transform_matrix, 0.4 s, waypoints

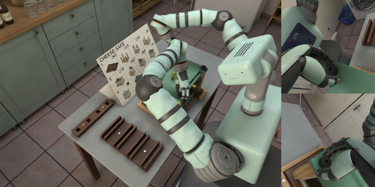R 523 -256 208, 1 1 -100, -96 -30 -1, 33, tips 13 17 104, 20 62 106, 6 63 105. L 354 -25 211, 0 0 -100, 87 -50 0, 33, tips 13 -16 104, 20 -62 105, 6 -62 105. Base. Camera 127 564 917, 40 -52 -76, -79 -61 0
right matrix: 0.295 -0.955 0.008 0.523 -0.955 -0.295 0.011 -0.256 -0.009 -0.011 -1.000 0.208; gripper: 0.033; thumb: 0.013 0.017 0.104; index: 0.020 0.062 0.106; middle: 0.006 0.063 0.105
left matrix: 0.497 0.868 0.004 0.354 0.868 -0.497 0.002 -0.025 0.004 0.003 -1.000 0.211; gripper: 0.033; thumb: 0.013 -0.016 0.104; index: 0.020 -0.062 0.105; middle: 0.006 -0.062 0.105
base: 0.000 0.000 0.000

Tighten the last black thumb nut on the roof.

right matrix: 0.935 -0.355 0.004 0.522 -0.355 -0.935 -0.001 -0.257 0.004 0.000 -1.000 0.210
left matrix: -0.392 0.920 0.003 0.354 0.920 0.392 0.000 -0.024 -0.001 0.002 -1.000 0.210; middle: 0.006 -0.063 0.105
